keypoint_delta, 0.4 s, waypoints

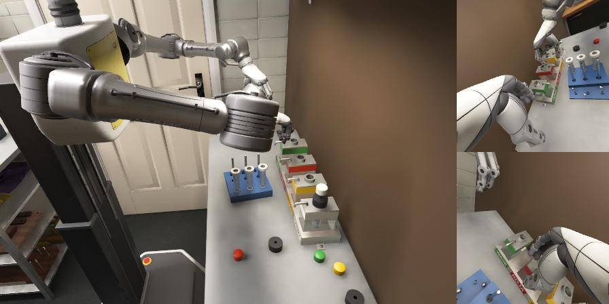R 134 567 874, -1 100 5, 90 -1 43, 43, tips 14 21 134, 26 80 136, 7 80 136, -11 43 71. L 81 517 1116, 0 100 0, -73 0 69, 70, tips 12 -8 134, 25 -94 136, 7 -94 136, -12 -94 132. Base. Camera 1615, -4 57 82, 100 7 0

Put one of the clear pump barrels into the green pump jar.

R459522460515500464484501517t500500500m500500500r500501500 L500500500497500504504500497t500500500i500500500m500500500r500500500 B500500500
